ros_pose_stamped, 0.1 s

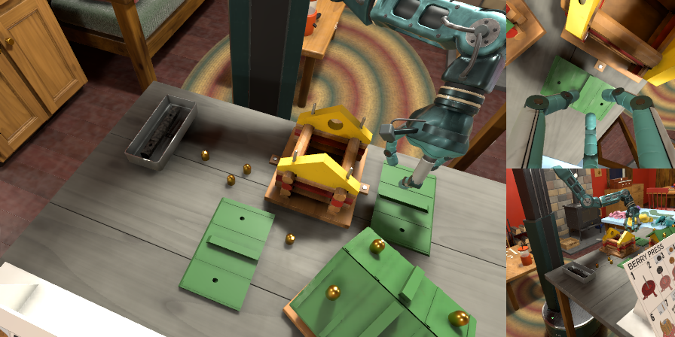R 514 182 102, -1 -3 -100, -89 47 0, 41, tips 0 -29 153, 25 14 153, -25 15 153. Base. Camera 818 -150 590, -56 8 -82, 10 99 2
pose: {position: {x: 0.5138, y: 0.1823, z: 0.1024}, orientation: {x: 0.517, y: -0.856, z: 0.008, w: 0.012}}
gripper: {position: 0.0411}
thumb: {thumb_x: 0.0000, thumb_y: -0.0287, thumb_z: 0.1525}
index: {index_x: 0.0249, index_y: 0.0144, index_z: 0.1527}
middle: {middle_x: -0.0251, middle_y: 0.0145, middle_z: 0.1528}
base: {forward: 0.0000, left: 0.0000, turn_left: 0.000}

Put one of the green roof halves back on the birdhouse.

pose: {position: {x: 0.5276, y: 0.2098, z: 0.0711}, orientation: {x: 0.518, y: -0.856, z: 0.000, w: 0.001}}
gripper: {position: 0.0412}
thumb: {thumb_x: 0.0000, thumb_y: -0.0283, thumb_z: 0.1523}
index: {index_x: 0.0254, index_y: 0.0144, index_z: 0.1525}
middle: {middle_x: -0.0254, middle_y: 0.0147, middle_z: 0.1529}
base: {forward: 0.0002, left: 0.0000, turn_left: 0.000}
